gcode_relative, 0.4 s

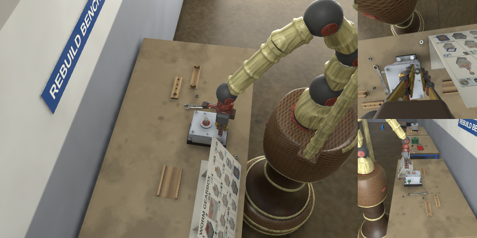R 343 264 188, 0 0 -100, -30 95 0, 16. Base. Camera 61 962 1465, 32 -43 -85, -84 -54 -4

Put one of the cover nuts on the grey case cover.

G91 G1 X-1.1 Y-1.3 Z-8.7 A0.0 B0.2 C4.0 S0.0
